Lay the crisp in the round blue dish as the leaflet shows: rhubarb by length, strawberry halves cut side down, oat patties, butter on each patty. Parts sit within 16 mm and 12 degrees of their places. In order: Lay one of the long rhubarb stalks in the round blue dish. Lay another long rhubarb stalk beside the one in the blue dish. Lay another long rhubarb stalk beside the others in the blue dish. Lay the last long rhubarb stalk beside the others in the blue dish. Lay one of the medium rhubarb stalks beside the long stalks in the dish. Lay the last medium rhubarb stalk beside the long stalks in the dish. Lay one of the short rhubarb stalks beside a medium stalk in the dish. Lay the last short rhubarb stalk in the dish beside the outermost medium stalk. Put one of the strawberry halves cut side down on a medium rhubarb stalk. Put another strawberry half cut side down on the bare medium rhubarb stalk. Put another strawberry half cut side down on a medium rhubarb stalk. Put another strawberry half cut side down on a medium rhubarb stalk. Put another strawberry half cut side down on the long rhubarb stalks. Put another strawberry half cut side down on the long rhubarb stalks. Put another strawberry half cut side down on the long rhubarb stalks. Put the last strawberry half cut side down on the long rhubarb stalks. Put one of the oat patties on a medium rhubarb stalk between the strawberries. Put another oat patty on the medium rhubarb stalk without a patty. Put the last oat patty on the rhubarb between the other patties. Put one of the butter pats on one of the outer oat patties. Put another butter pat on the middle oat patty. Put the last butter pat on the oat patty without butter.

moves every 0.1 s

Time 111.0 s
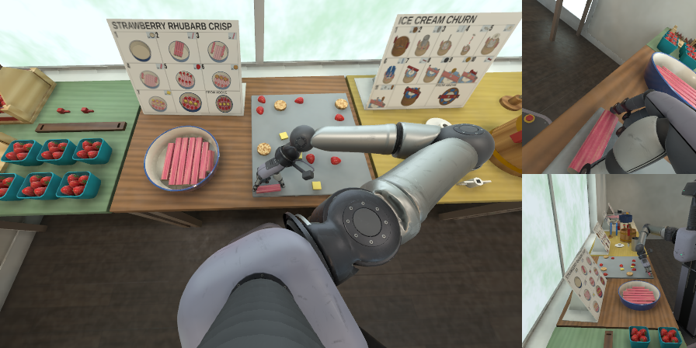C567 R507636295504595468401501489059t512490603i513587604m505536562r492534555e594571292 E474567

hold
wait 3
Ri500502499
Ri500502499
Rt501500500i500503499
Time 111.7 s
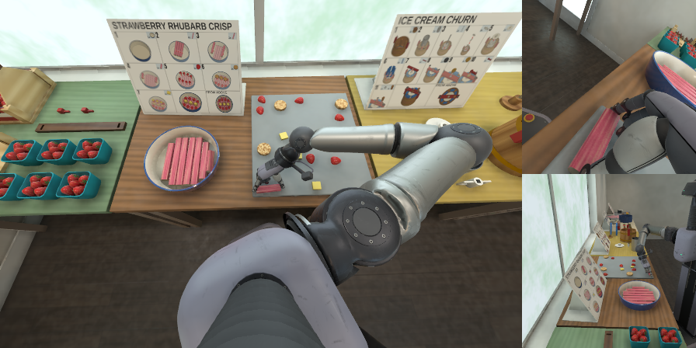C567 R506637295504595468401501489060t512489603i513587604m505536562r492534555e593571293 E474567

hold
hold
Rt500507501i500497501
Rt500510502i500495502
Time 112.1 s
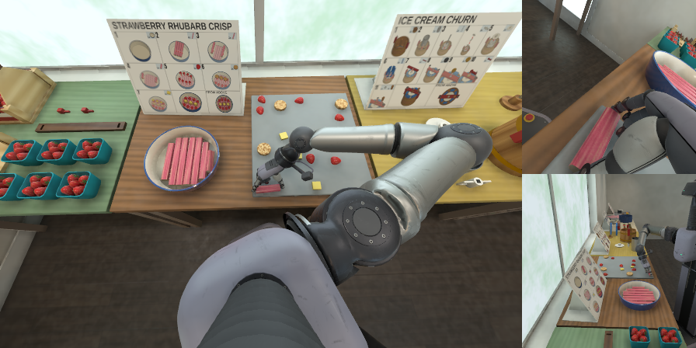C567 R507637295504595468401501489057t513493604i513588604m505536562r492534555e593571293 E474567

hold
Rt500504501i500497501
Rt500508502i500493502m500500498r500500499
Rt500513502i500488503m500500497r500500497
hold
